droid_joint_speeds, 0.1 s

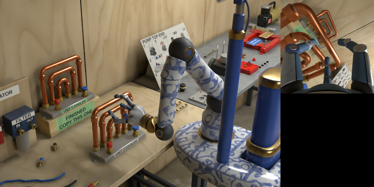R joints -66 32 11 138 72 -99 46, 381 297 209, 99 2 12, -5 -85 53, 66, tips 0 -41 147, 35 20 147, -37 21 146. Torso joints 522. Base. Camera -665 1375 1053, 57 -67 -47, -76 -65 0

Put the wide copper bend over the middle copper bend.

[-0.26, -0.12, 0.25, 0.10, 0.46, -0.19, -0.03, 0.44, 0.000, 0.000, 0.000, 0.000, 0.000, 0.000, 0.000, 0.000, 0.000, 0.000, 0.000, 0.000, 0.00]
